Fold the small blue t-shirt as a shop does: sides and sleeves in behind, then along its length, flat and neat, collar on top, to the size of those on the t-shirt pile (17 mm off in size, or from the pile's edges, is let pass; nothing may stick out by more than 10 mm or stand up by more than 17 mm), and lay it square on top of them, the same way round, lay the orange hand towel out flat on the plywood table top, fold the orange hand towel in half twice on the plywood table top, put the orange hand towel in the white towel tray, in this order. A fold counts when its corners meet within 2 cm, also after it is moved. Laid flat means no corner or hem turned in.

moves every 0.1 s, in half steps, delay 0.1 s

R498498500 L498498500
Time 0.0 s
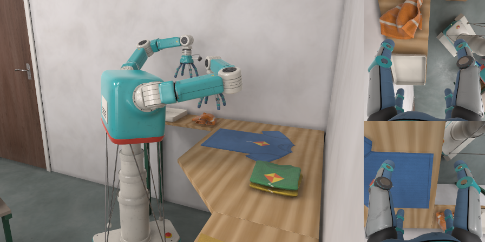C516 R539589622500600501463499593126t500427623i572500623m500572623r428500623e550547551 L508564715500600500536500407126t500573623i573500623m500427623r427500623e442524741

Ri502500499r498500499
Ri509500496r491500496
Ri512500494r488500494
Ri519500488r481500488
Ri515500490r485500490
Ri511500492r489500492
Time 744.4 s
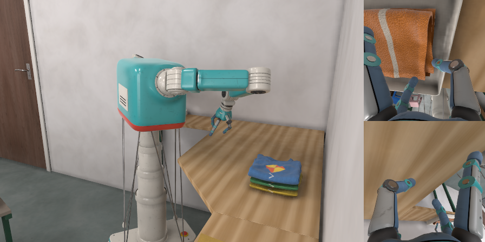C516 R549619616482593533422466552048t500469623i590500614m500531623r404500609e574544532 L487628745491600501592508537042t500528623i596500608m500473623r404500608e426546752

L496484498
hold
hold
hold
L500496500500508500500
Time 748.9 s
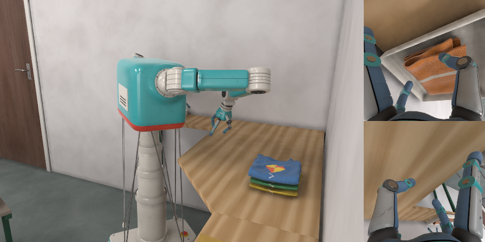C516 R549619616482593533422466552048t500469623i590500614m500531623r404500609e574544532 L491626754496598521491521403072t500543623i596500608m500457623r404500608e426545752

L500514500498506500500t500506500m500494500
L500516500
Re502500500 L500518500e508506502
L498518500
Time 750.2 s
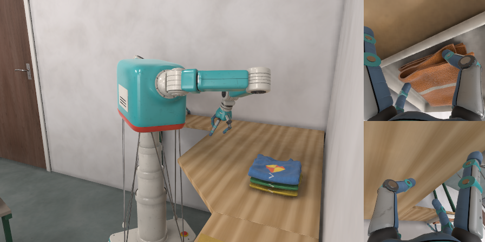C516 R549619616482593533422466552048t500469623i590500614m500531623r404500609e574544532 L491634754497598520486519403085t500549623i596500608m500451623r404500608e428549753

L500500500494502500500
L500498502498504502500t500503500m500497500
L500498502498506502500
L500498502498506500500t500506500m500496500
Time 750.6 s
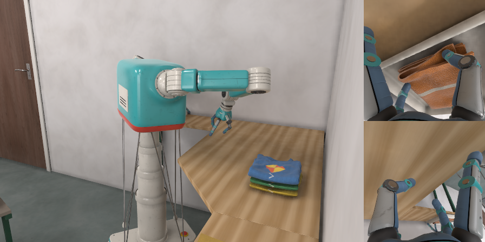C516 R549619616482593533422466552048t500469623i590500614m500531623r404500609e574544532 L491635754497599515485515402087t500550623i596500608m500450623r404500608e428549753

L500498502498506500500t500505499
L500498502498506500500t500506499m500496500
L502498502498504500500t500505499
L500498502498504500500t500505500m500496500
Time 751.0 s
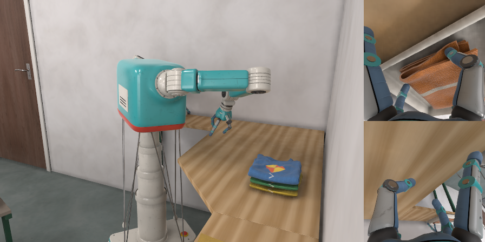C516 R549619616482593533422466552048t500469623i590500614m500531623r404500609e574544532 L491635754498599514480513403096t500555623i596500608m500446624r404500608e427549753

L500498502498504500500t500505500
L500498502500504500500t500505500m500496500
L500498502500504500500t500504499
L500498502498506500500
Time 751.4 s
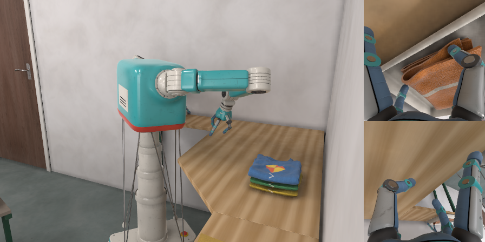C516 R549619616482593533422466552048t500469623i590500614m500531623r404500609e574544532 L492635755498599513477512403107t500562623i596500608m500442624r404500608e428549753

hold
Lt500501500
Lt500498501
Lt500497501
L500496500t500494501m500502499
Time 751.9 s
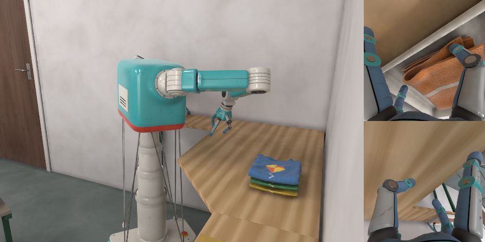C516 R549619616482593533422466552048t500469623i590500614m500531623r404500609e574544532 L492635755499599512475511404109t500563622i596500608m500441624r404500608e427549753

L500492500t500492502i499500501m500508501r500500501
L500486500t500497501i501500500m500502500
L498480500t500497500m500503500
L498478500m500503499
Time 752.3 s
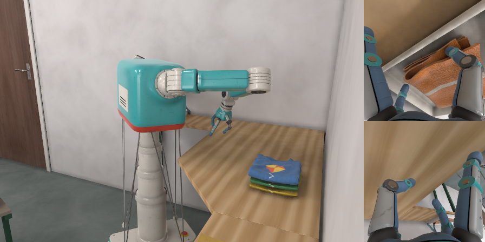C516 R549619616482593533422466552048t500469623i590500614m500531623r404500609e574544532 L492633755498599512475511404099t500557624i597500608m500445624r404500608e427547752

L500484498t500498499
L500490498500498500500t500497500m500504500
Lt500496500m500504500
L498496498500496500500t500496500m500505500
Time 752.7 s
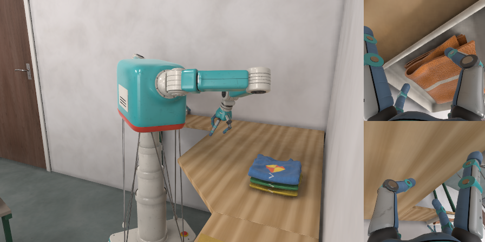C516 R549619616482593533422466552048t500469623i590500614m500531623r404500609e574544532 L492631755498599512476511404092t500554623i597500608m500449623r404500609e427546752

L496496496500494500500t500497500m500505500
L496496496502494500500t500493500m500505500
L496498496502492500500t500495500m500501500
L496498494500490500500t500495500i498500502m500511499r501500501
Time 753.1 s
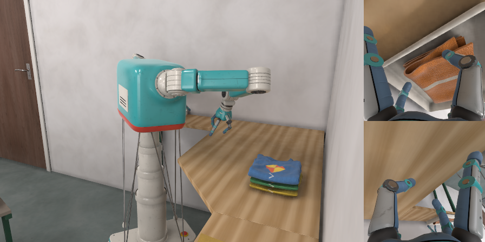C516 R549619616482593533422466552048t500469623i590500614m500531623r404500609e574544532 L491630754497599513481512403079t500547623i597500608m500454623r404500609e427546752

L496498492500488500500t500501500i499500500m500503500r500500499
L494496492502488500500t500496500m500505500
L494496492502486500500t500495500m500504500
L494496492500484500500t500491500m500505500
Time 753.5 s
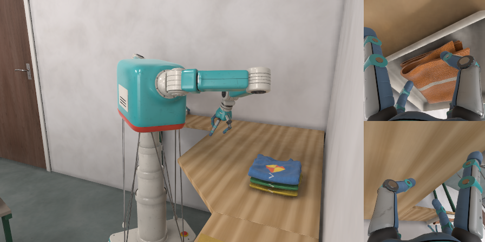C516 R549619616482593533422466552048t500469623i590500614m500531623r404500609e574544532 L490630753496599513489512401072t500545623i594500611m500459623r406500611e427546752

L495498490500484500500t500495500m500505500
L493498490502482500500t500495500m500505500
L493498488502480500500t500495500m500505500
L493498488502480500500t500495500m500505500
